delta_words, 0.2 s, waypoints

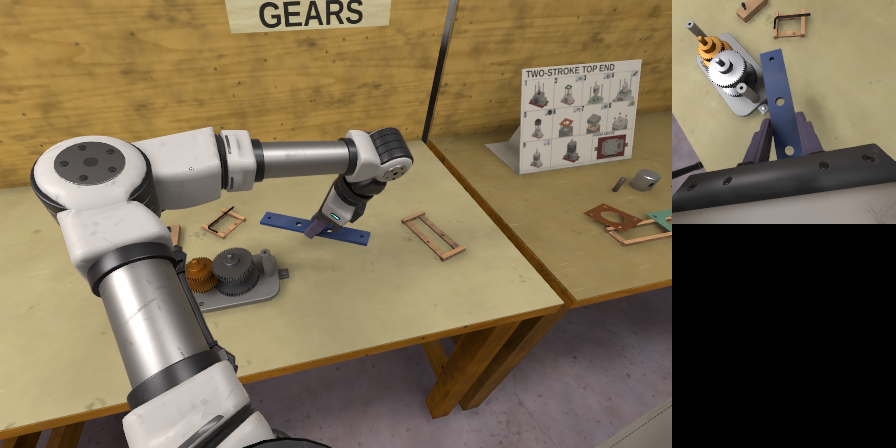R -43 436 464, -55 82 17, 29 -1 96, 33. Base. Camera 555, 0 68 73, 100 0 0

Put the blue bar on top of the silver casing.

R left 56 up 4 near 18 ccw 8 close 10 B500500500
